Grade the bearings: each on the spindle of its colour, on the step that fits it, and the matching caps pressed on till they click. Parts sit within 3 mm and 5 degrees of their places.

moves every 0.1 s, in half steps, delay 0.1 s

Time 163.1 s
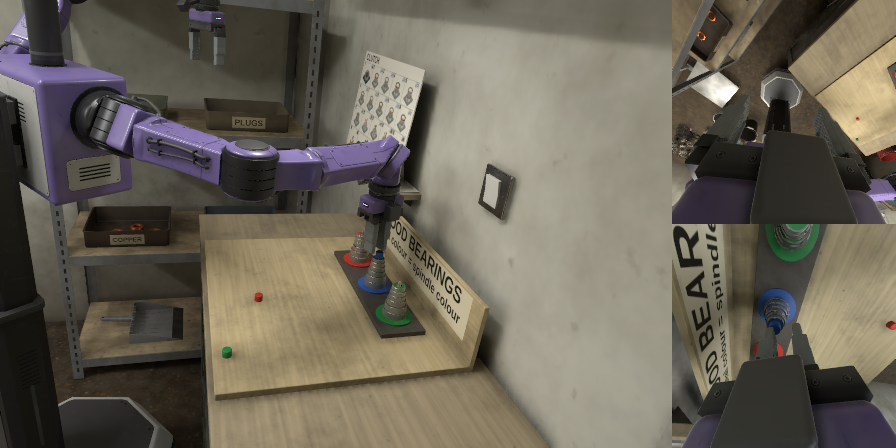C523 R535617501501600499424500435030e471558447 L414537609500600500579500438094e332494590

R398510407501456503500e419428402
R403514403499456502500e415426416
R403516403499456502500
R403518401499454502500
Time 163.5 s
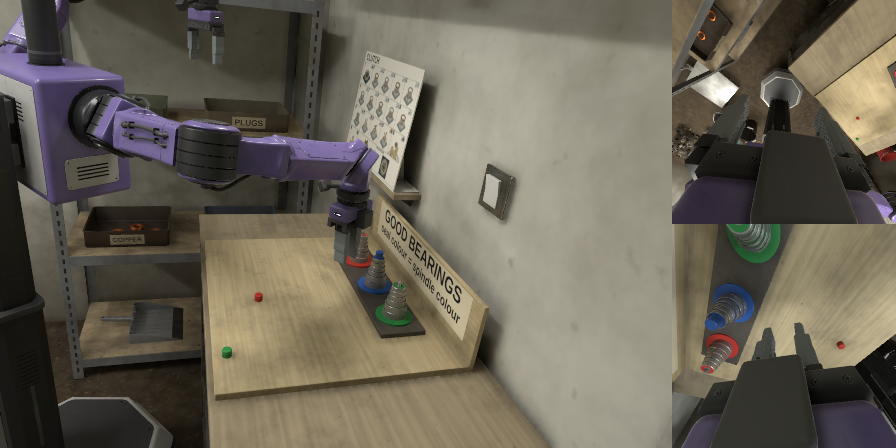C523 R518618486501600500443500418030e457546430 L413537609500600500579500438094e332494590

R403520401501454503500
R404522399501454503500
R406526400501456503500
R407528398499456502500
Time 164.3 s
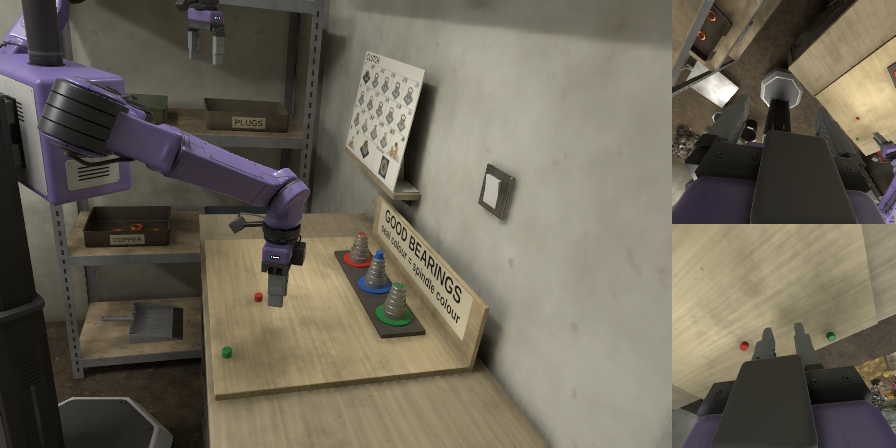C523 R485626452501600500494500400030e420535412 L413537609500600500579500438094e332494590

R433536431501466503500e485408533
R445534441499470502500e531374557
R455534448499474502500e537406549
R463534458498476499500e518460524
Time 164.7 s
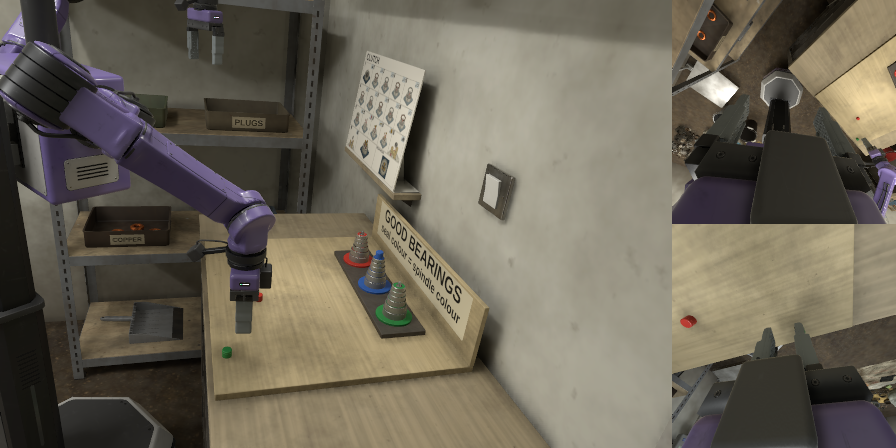C523 R472633438500600500516501401030e413523415 L413537609500600500579500438094e332494590

R476526472500484500500e501496503
R486514485e498502499
Re500502500
R499500502500500500500
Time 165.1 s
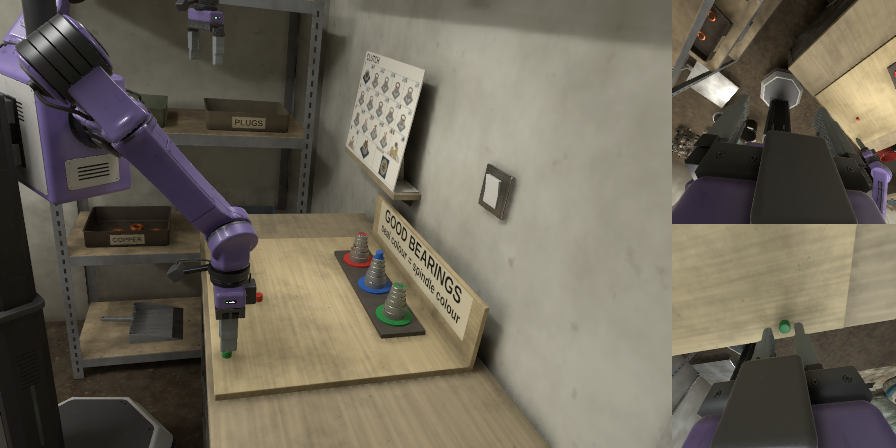C523 R467638432500600500527500404030e415518418 L413537609500600500579500438094e332494590

hold
R502500501
R500514500e518498502
R501528498e539498507
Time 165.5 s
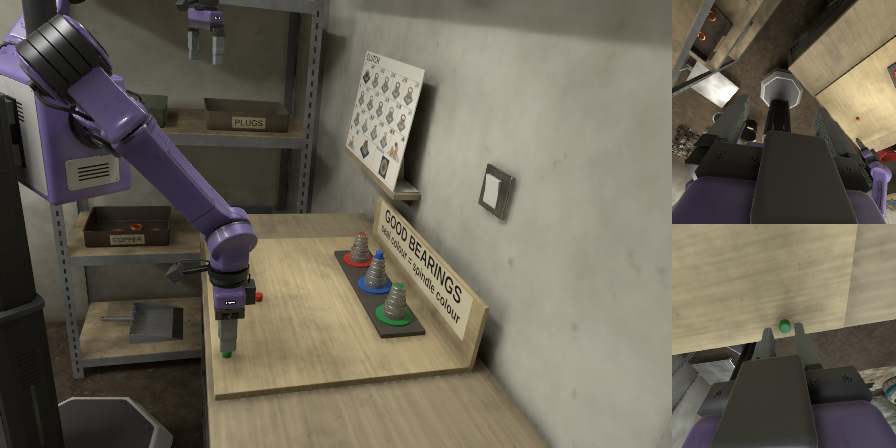C523 R467638433500600500527500404030e415518418 L413537610500600500579500438094e332494590

R498536499e545500509
R501530498
R500518500
hold
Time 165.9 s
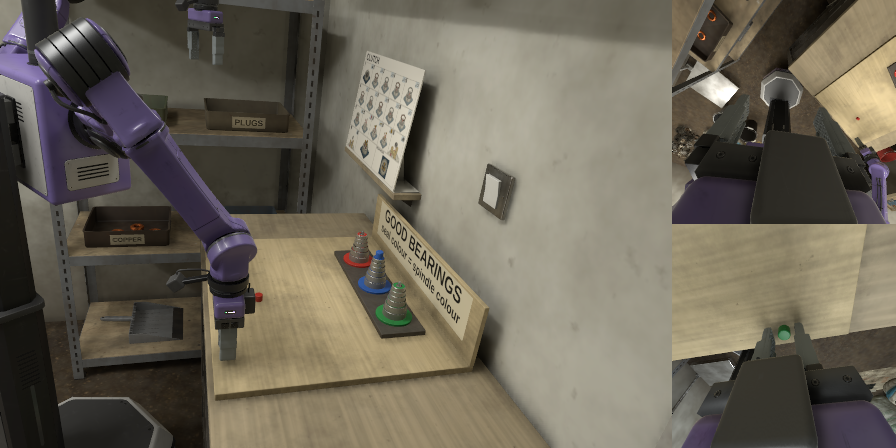C523 R467643432500600500527500404030e421519419 L413537609500600500579500438094e332494590

hold
R500500500500500500478
R500500500
hold
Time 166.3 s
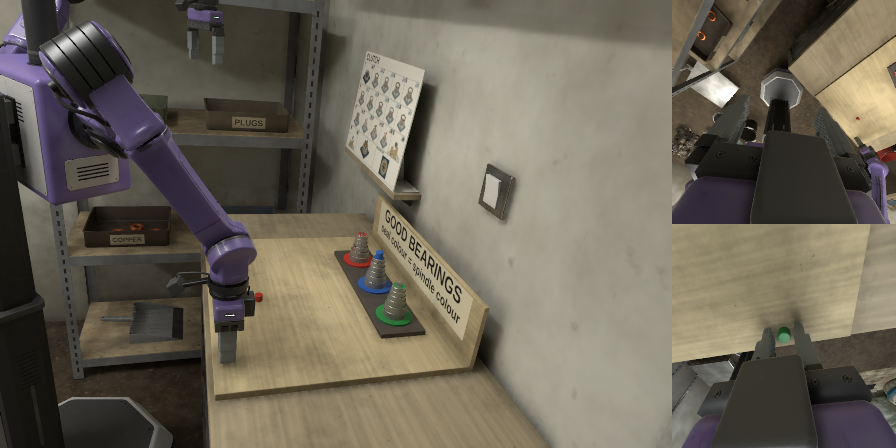C523 R467644432500600500527500404030e422519419 L413537609500600500579500438094e332494590

hold
R500498500
R507488504
R516472508
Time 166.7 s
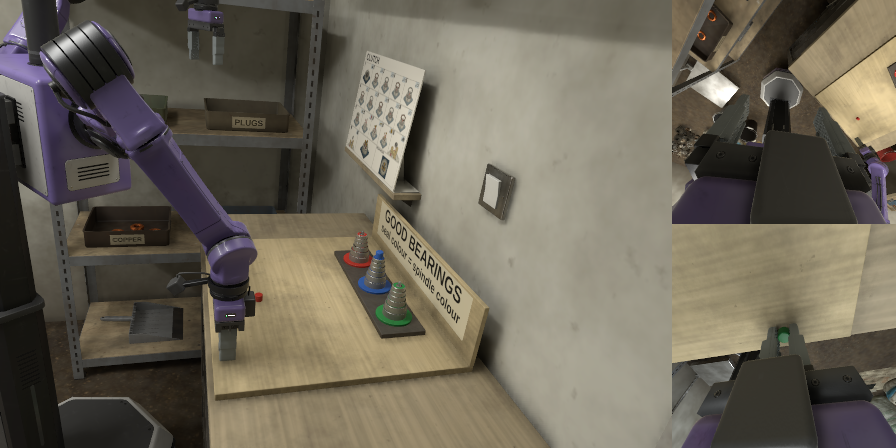C523 R467644432500600500527500404017e422519419 L413537609500600500579500438094e332494590

R539454521
R564442534
R588440545
R599442550
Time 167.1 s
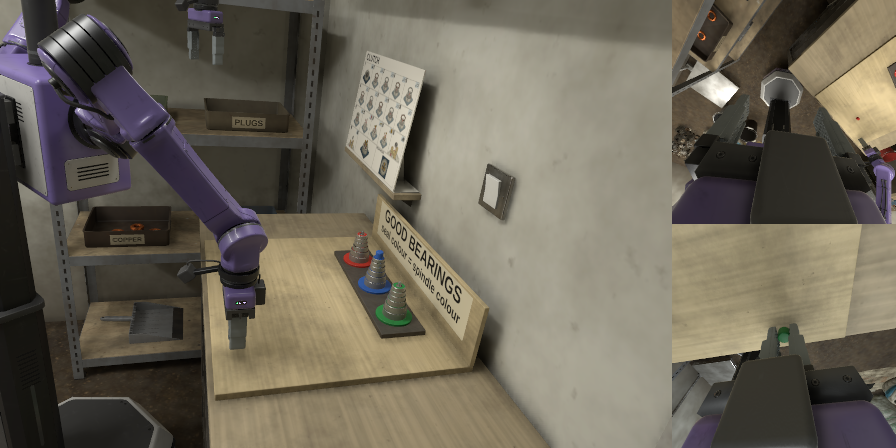C523 R473637435500600500527500404017e422517420 L413537609500600500579500438094e332494590

R604448553
R606452554
R607458556
R607460556
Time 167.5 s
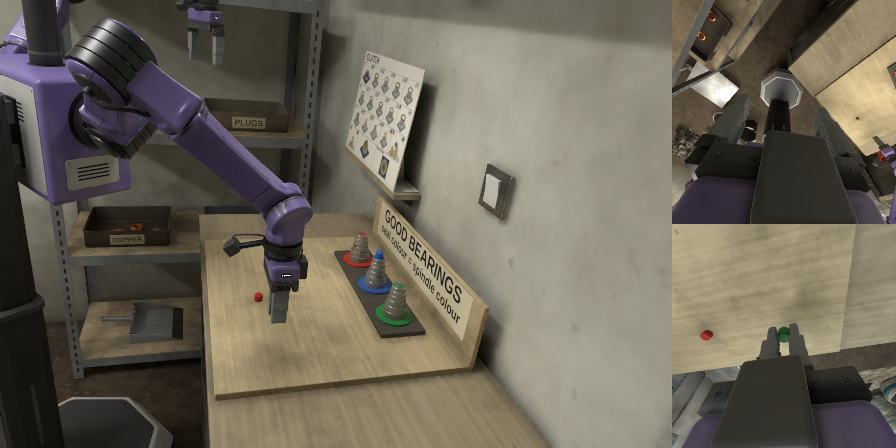C523 R491627444499600500527500404017e430518423 L413537609500600500579500438094e332494590

R610464555
R610466555
R612472556
R611474558
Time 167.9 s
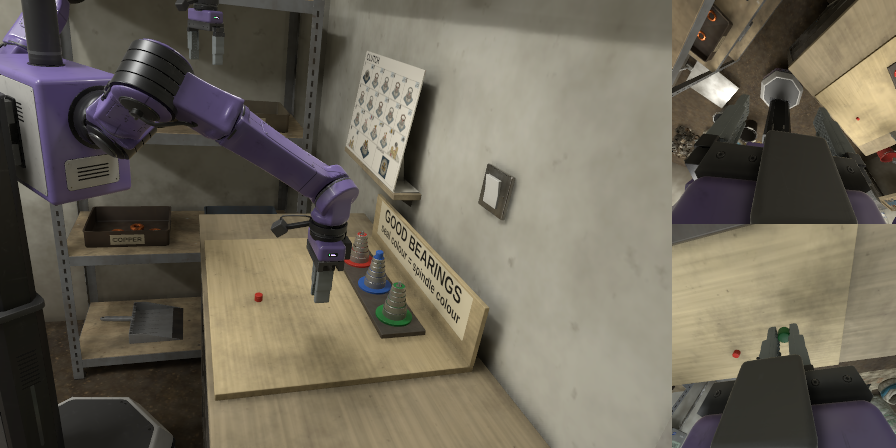C523 R510621454499600500527500404017e443524426 L413537609500600500579500438094e332494590

R613480557
R613484557499500497500
R613492554e575614543
R608498554e574632555
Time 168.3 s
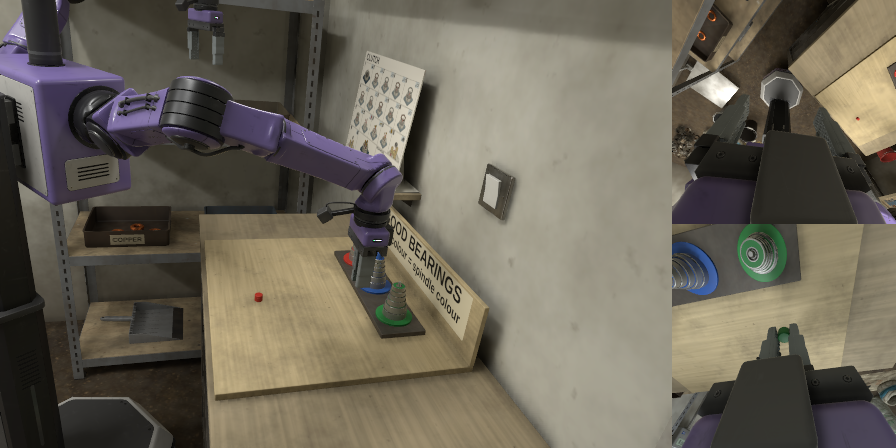C523 R529617464499600500527500404017e457536432 L413537609500600500579500438094e332494590

R592502545
R572506536
R543504522
hold
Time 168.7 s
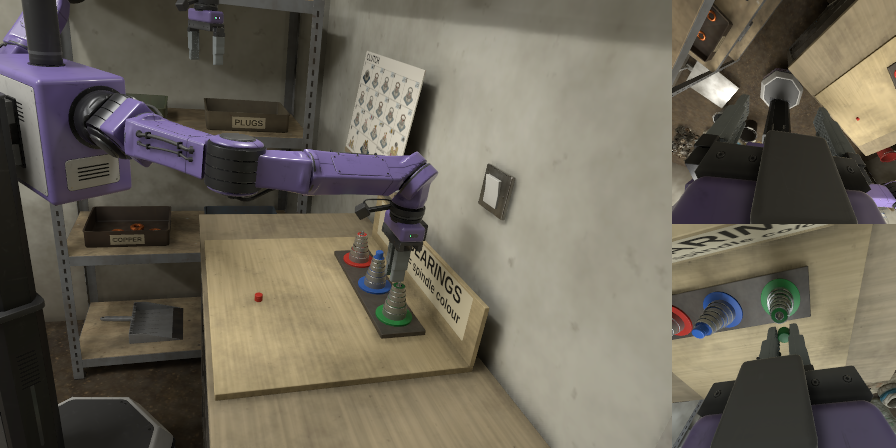C523 R546617472499600500527501404017e468556442 L413537609500600500579500438094e332494590

R505498503
hold
hold
R500508500
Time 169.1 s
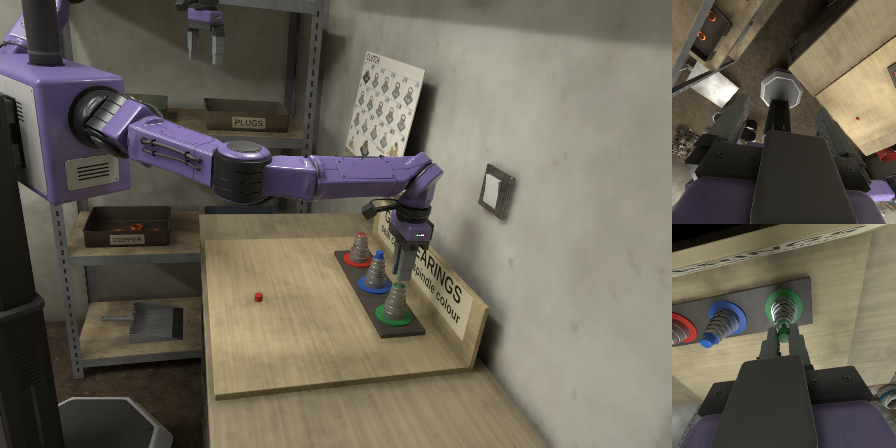C523 R549617474500600500527500404017e470559445 L413537609500600500579500438094e332494590

R500516500
R498522499
R498520499
R498514499
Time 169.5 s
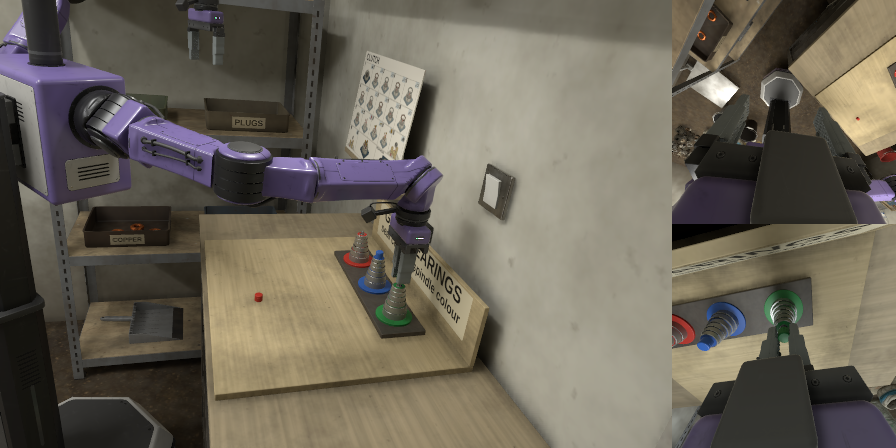C523 R549619474500600500527500404017e470560445 L413537609500600500579500438094e332494590

hold
hold
hold
hold
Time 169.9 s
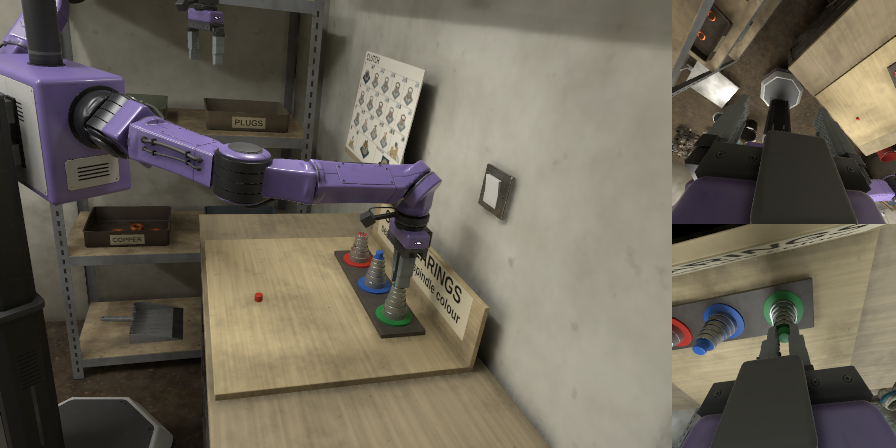C523 R549621473500600500527500404017e470560445 L413537609500600500579500438094e332494590

R500500500500500500513
hold
hold
hold
R500488500
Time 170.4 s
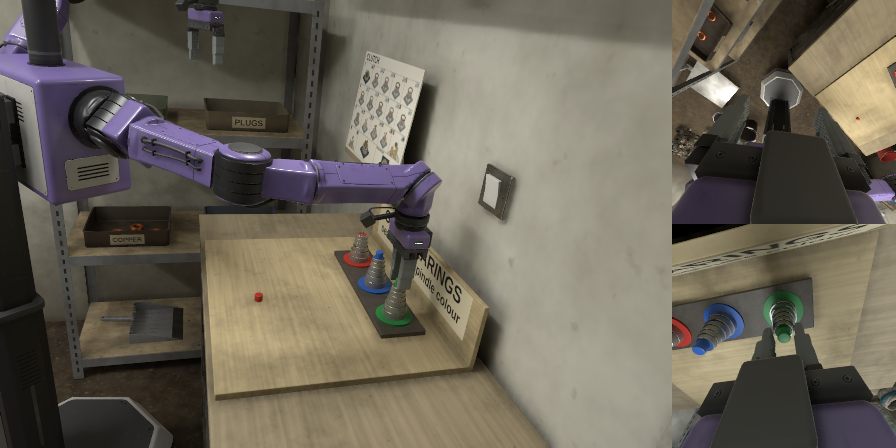C523 R549621473500600500527500404030e470560445 L413537609500600500579500438094e332494590

R500472500
R500466500
hold
R499494502
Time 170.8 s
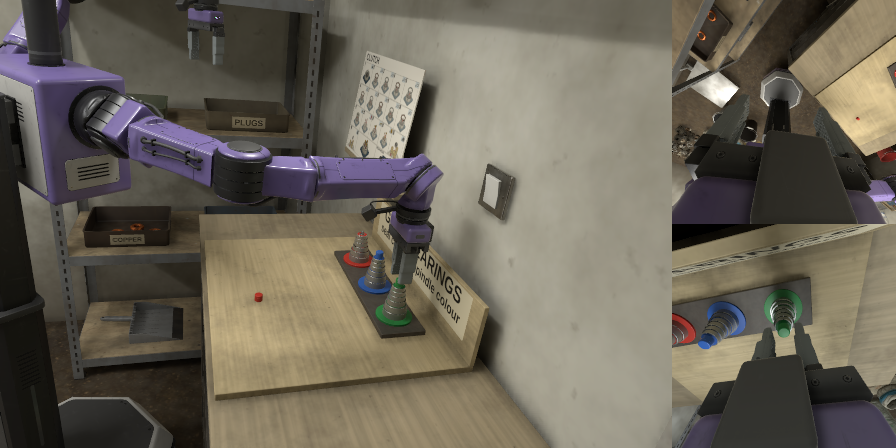C523 R549617473500600500527500404030e470559445 L413537609500600500579500438094e332494590

hold
R500502500500500500478
hold
R498500499
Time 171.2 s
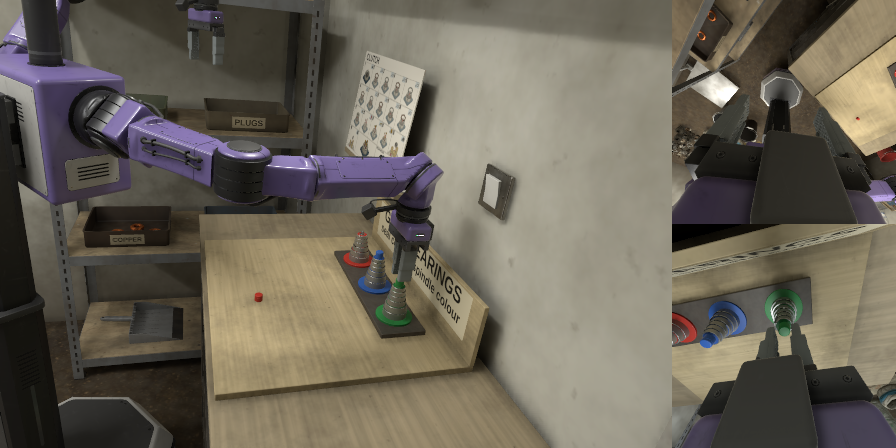C523 R549617473500600500527500404008e470559445 L413537609500600500579500438094e332494590

hold
R500502500
R500510500
R500522500e502498501
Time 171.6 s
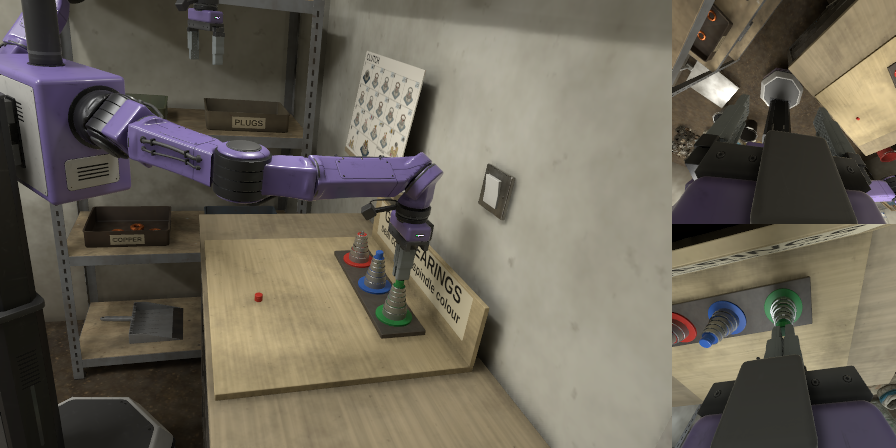C523 R549618473500600500527500404006e469559445 L413537609500600500579500438094e332494590

R500532500e503498499
R500536500e503498502
R500538500
hold
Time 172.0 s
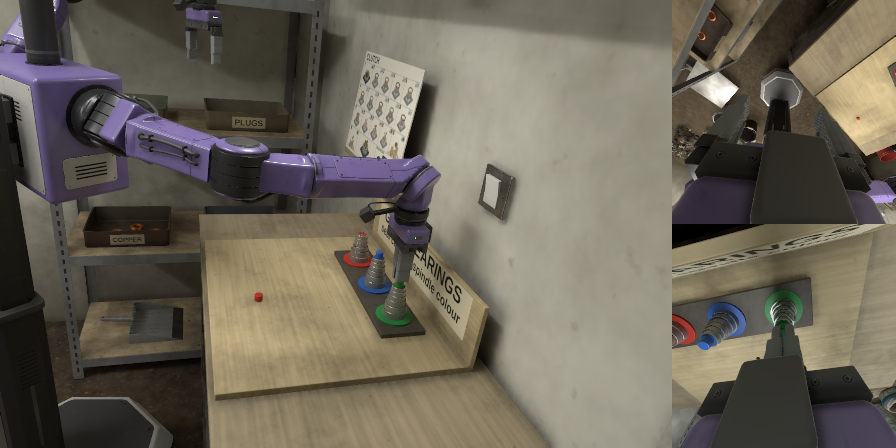C523 R549619473502600500527500404006e470558445 L412537610501600500579500438094e332494590

hold
hold
hold
R500514500
R497494501
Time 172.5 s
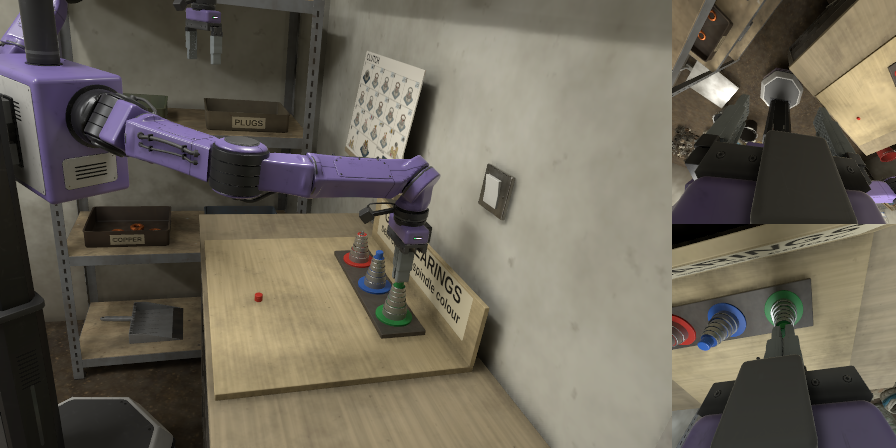C523 R549619473502600500527500404006e470558445 L412537610501600500579500438094e332494590

R482488498
R461488498501500503524
R423496499
R393510505
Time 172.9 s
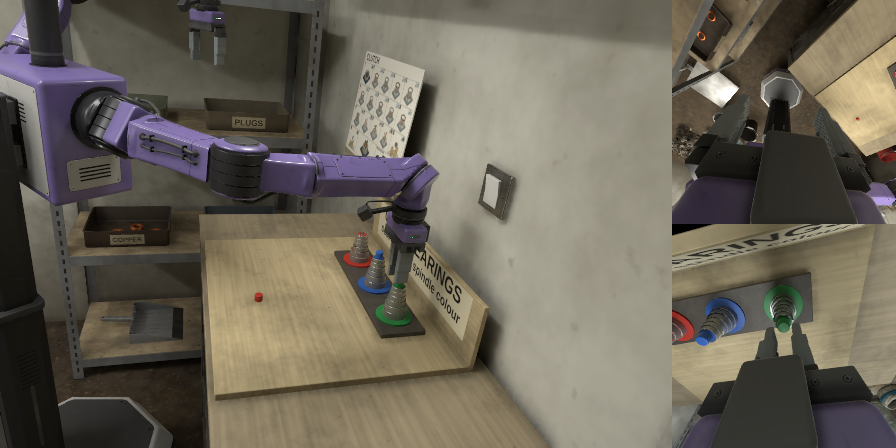C523 R545618473500600500527500404030e468556442 L414537609500600500579500438094e332495590

R375526510
R374538511e442436444
R376542513
R376544515
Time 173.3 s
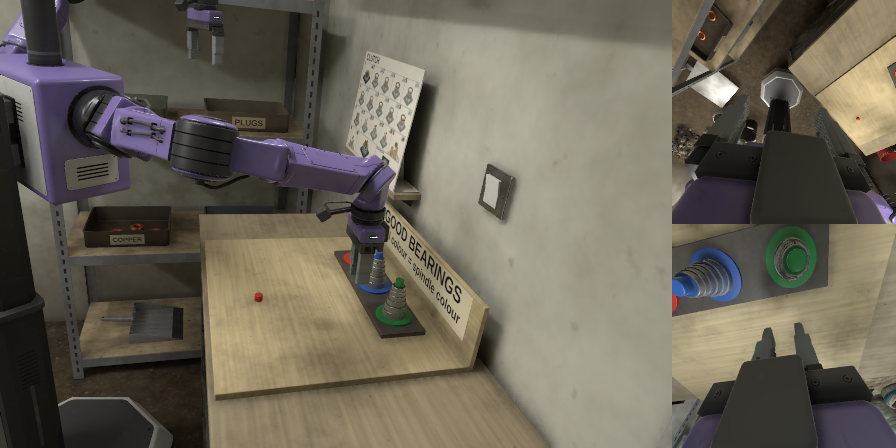C523 R525622475501600500527499404030e458546430 L413537609500600500579500438094e332494590

R373542516
R373542516
R373542516
R375542517
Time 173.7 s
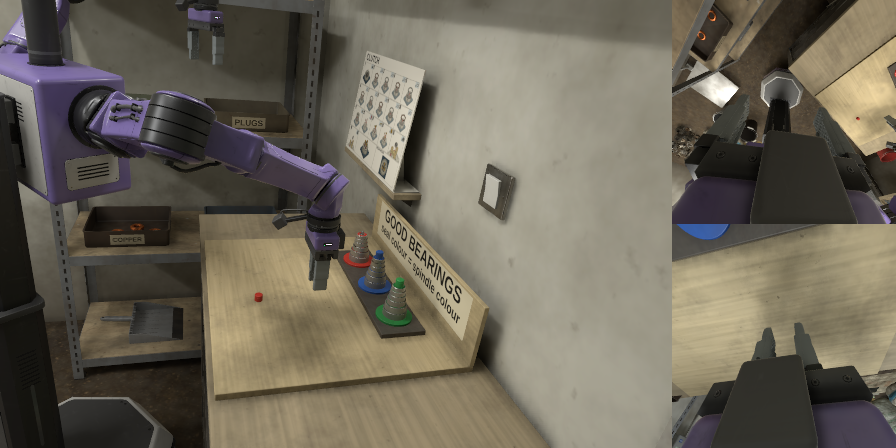C523 R503630477501600500527500404030e450538425 L413537609500600500579500438094e332494590

R376540515
R382534514
R400524512
R424516509
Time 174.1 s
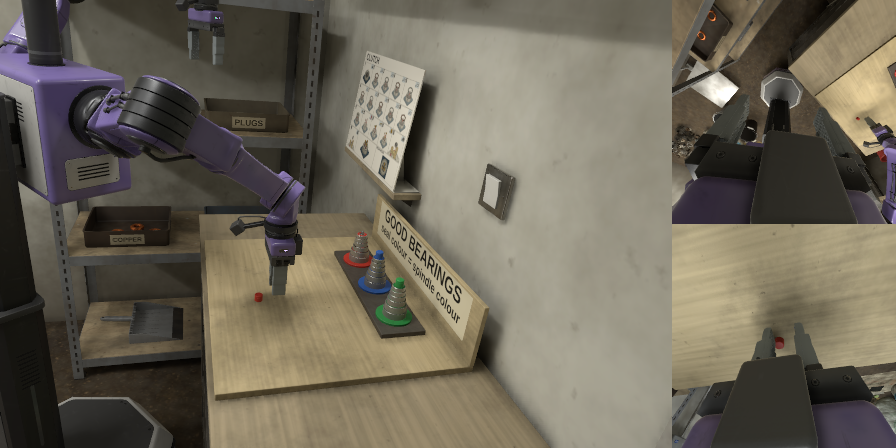C523 R482636480501600500527500404030e444534422 L413537609500600500579500438094e332494590

R458508505
R482504502
hold
hold
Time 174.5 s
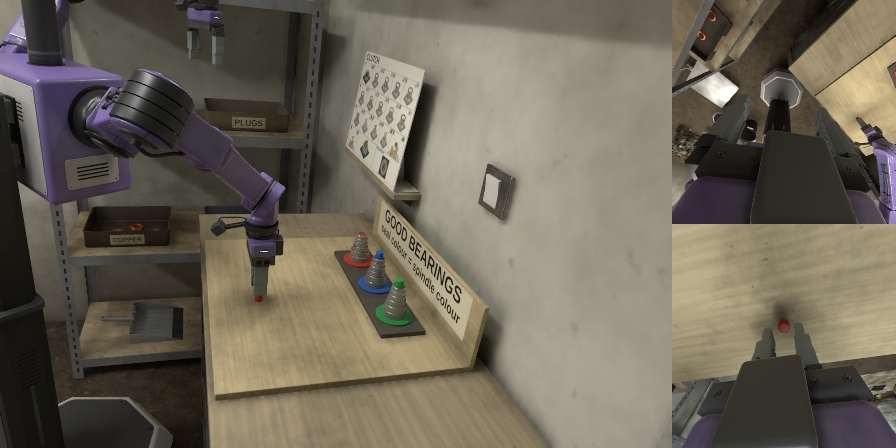C523 R474638481500600500527500404030e442532422 L413537609500600500579500438094e332494590

hold
R500516500
R500530500
R500536500
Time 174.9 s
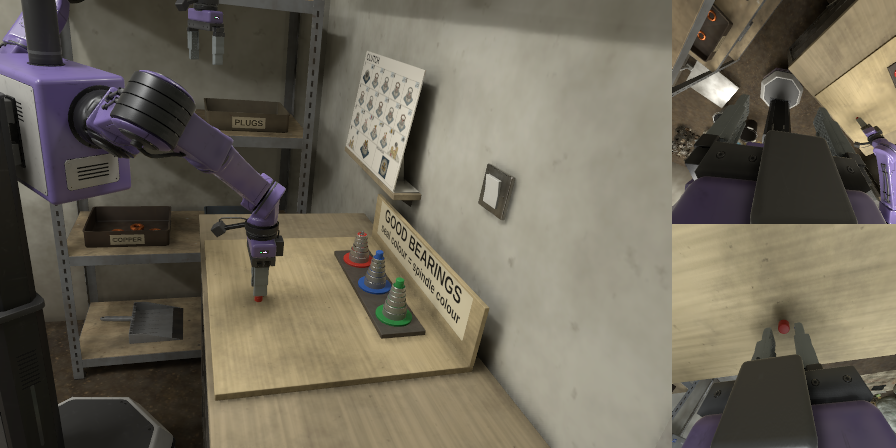C523 R474639481500600500527500404030e442533422 L413537609500600500579500438094e332494590

R500528500
R500516500
hold
hold
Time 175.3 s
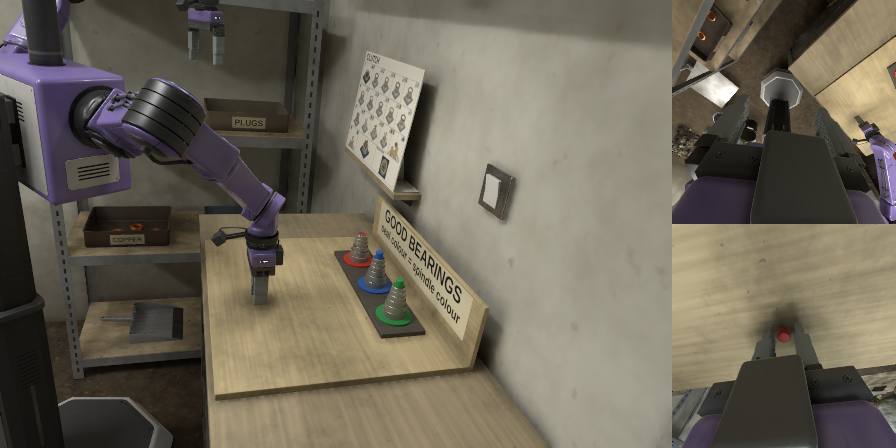C523 R474644481500600500527500404030e445535423 L413537609500600500579500438094e332494590

R500500500500500500478
R500500500
hold
hold
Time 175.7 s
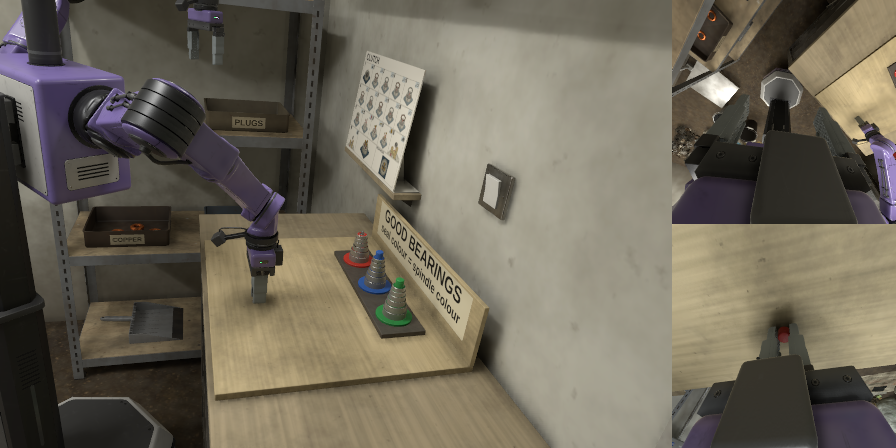C523 R474644481500600500527500404017e446535423 L413537609500600500579500438094e332494590

R501498503
R506484506
R514468515e497490501
R535448531e507496507
R553438550
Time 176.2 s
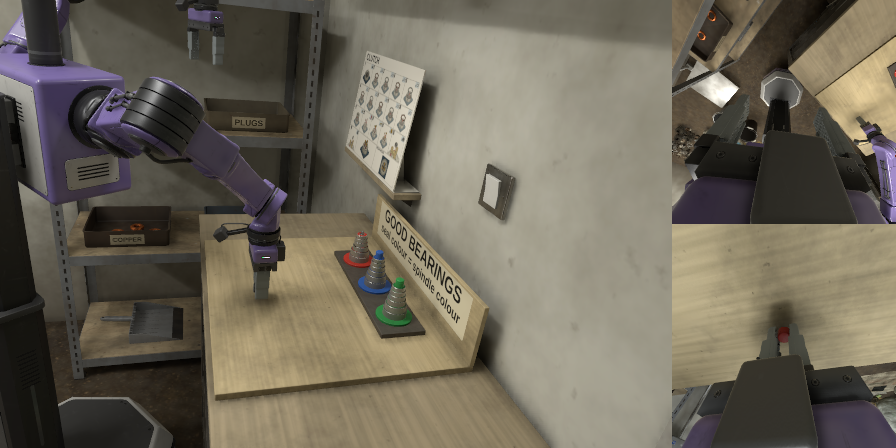C523 R476640482500600500527500404017e445535423 L413537609500600500579500438094e332494590

R571434567
R579440575
R586446577
R584450579
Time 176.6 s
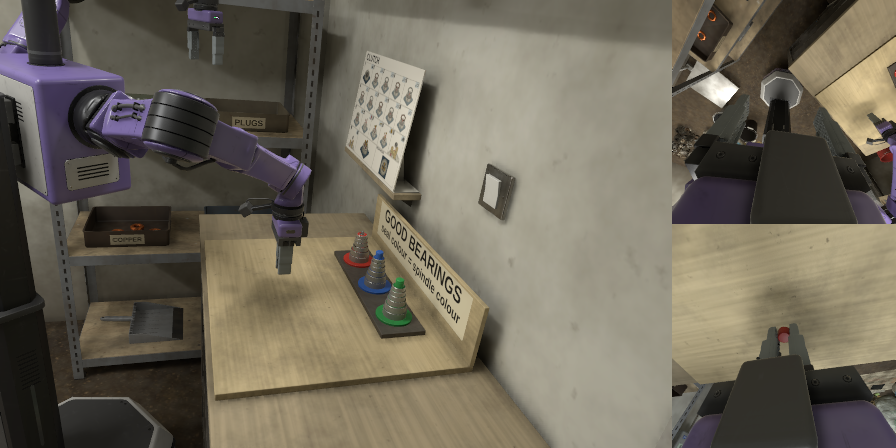C523 R488629493500600500527500404017e451538426 L413537609500600500579500438094e332494590

R584454579
R585458581
R588462581
R589468582
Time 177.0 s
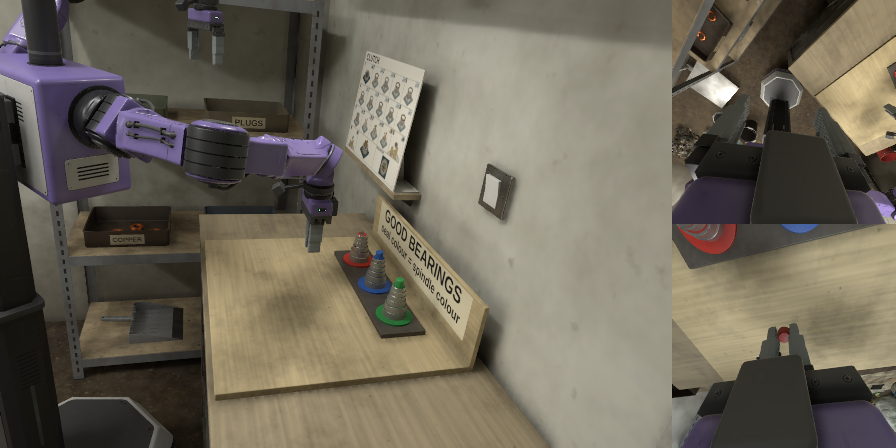C523 R503621507499600500527500404017e461548434 L413537609500600500579500438094e332494590

R591474583
R590480585
R590486585
R586494580
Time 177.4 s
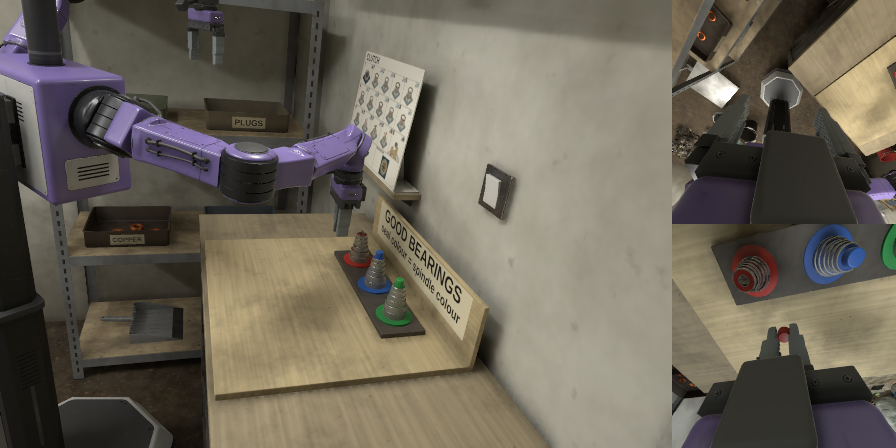C523 R519617522499600500527500404017e472561449 L413537609500600500579500438094e332494590

R571502567
R554508549
R530506527
hold
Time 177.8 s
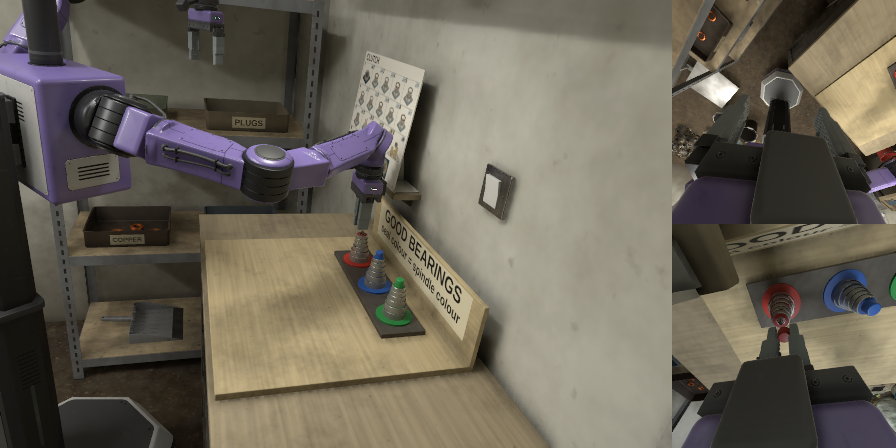C523 R530617533499600500527500404017e477566467 L413537610500600500579500438094e332494590

hold
hold
hold
R502508501
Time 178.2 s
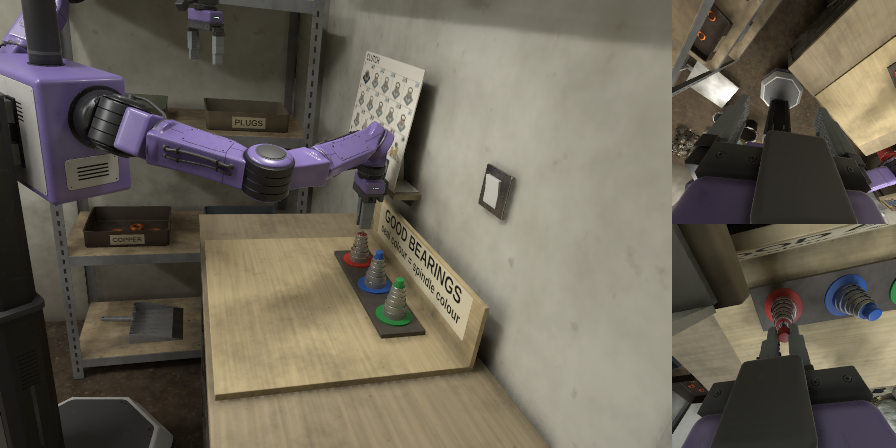C523 R531617533500600500527500404017e477567470 L413537609500600500579500438094e332494590

R503516499
R501522498
R501522498
R498516499
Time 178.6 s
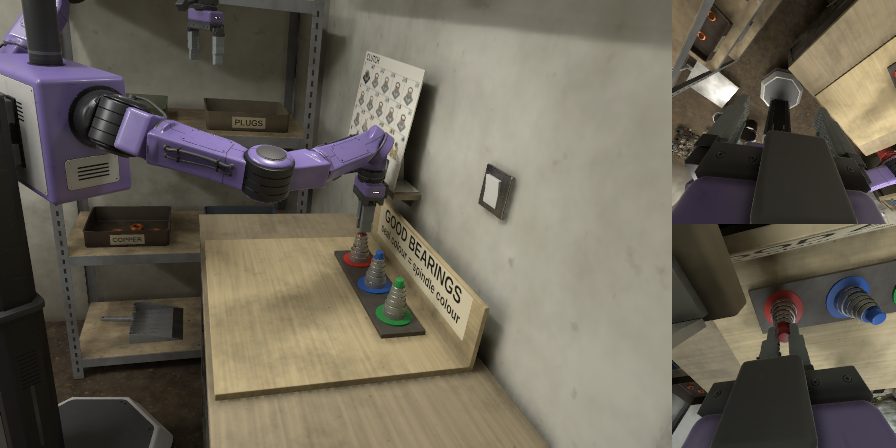C523 R532620534500600500527500404017e477567470 L413537609500600500579500438094e332494590

hold
hold
hold
R500500500500500500513
Re499508502
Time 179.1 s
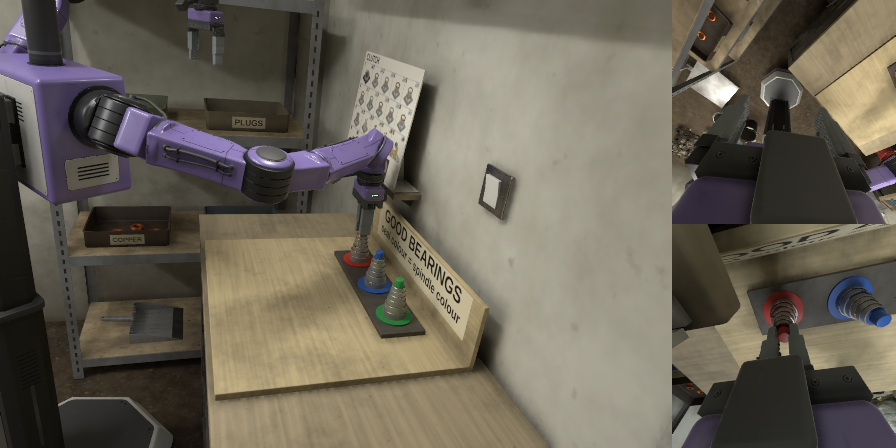C523 R531621534500600500527500404017e477568470 L413537609500600500579500438094e332494590

hold
hold
R500496500
R500480500
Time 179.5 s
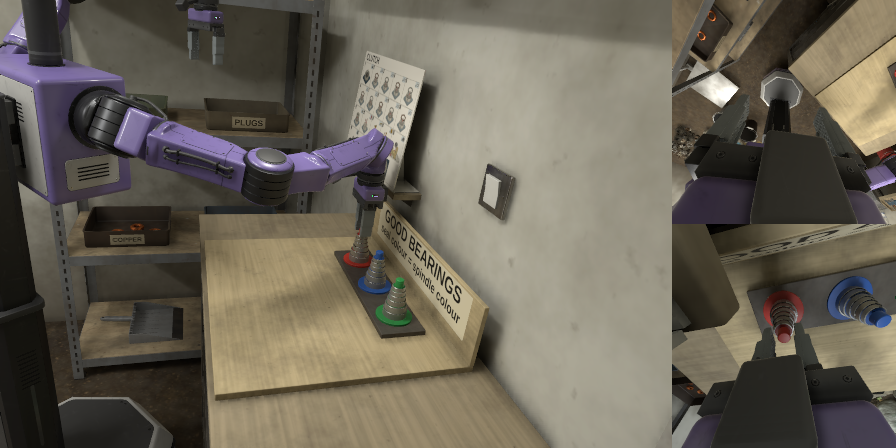C523 R532621533500600500527500404030e477569470 L413537609500600500579500438094e332494590

R500466500
R500470500
R500486500
R500500500
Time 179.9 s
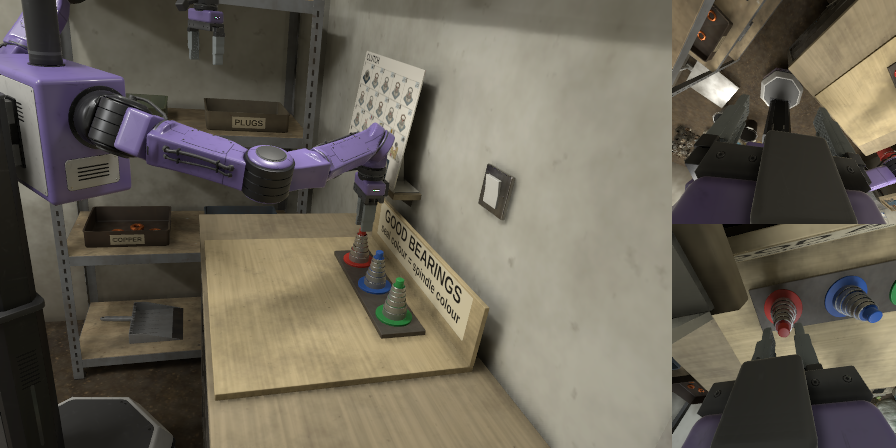C523 R532617533500600500527500404030e477567470 L413537609500600500579500438094e332494590

hold
hold
R498500499500500500478
hold
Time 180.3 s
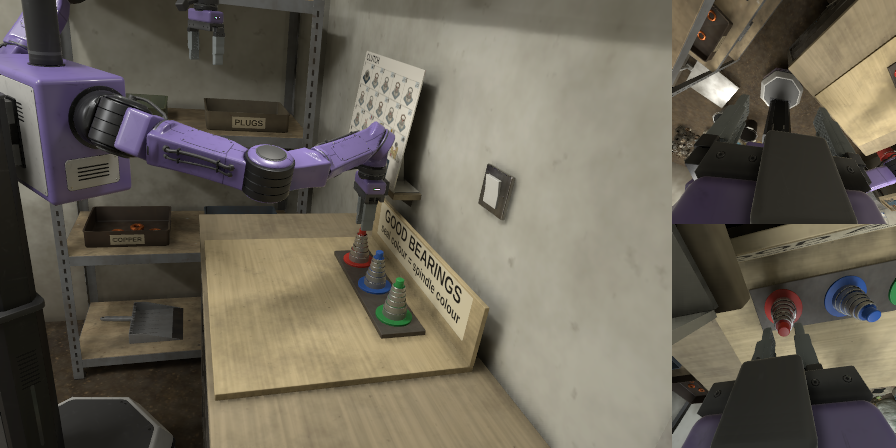C523 R532617534500600500527500404030e477567470 L413537609500600500579500438094e332494590

hold
hold
R500502500
R500512500
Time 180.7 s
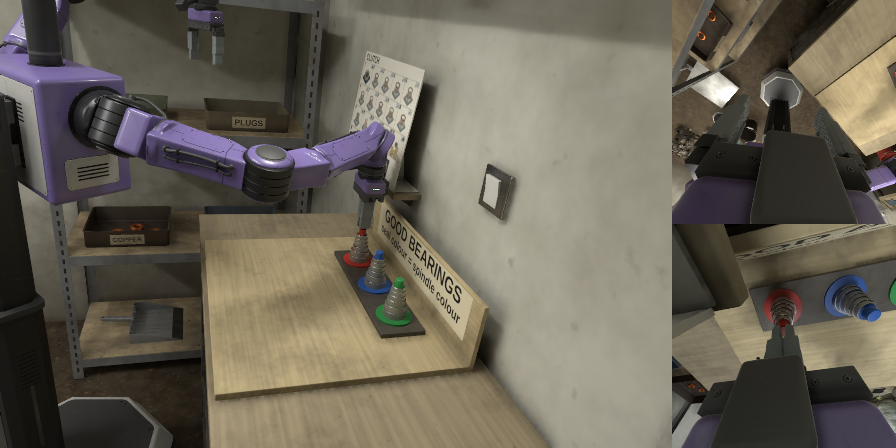C523 R532617533500600500527500404006e477567470 L413537609500600500579500438094e332494590

R500522500
R499532502
R499536502
R500538500
